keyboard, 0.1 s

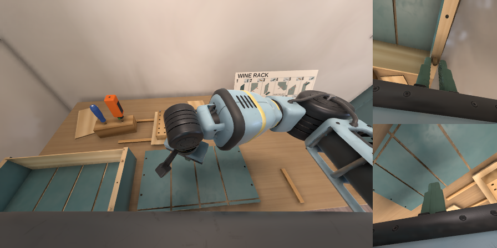R 7 398 187, 7 99 15, -91 0 42, 0. L -680 424 150, -2 98 18, -100 0 -9, 16. Base. Head 0 50. Camera 564, 0 77 64, 100 0 0

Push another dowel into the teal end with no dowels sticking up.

-
